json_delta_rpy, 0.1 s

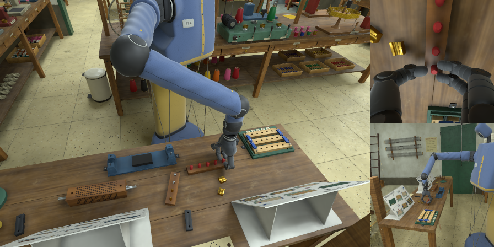R 727 -251 31, 1 0 -100, -92 38 -1, 18, tips 0 -21 159, 15 20 160, -15 20 160. Base. Camera 1098 -800 880, -57 45 -68, 60 80 2

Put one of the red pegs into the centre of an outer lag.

{}
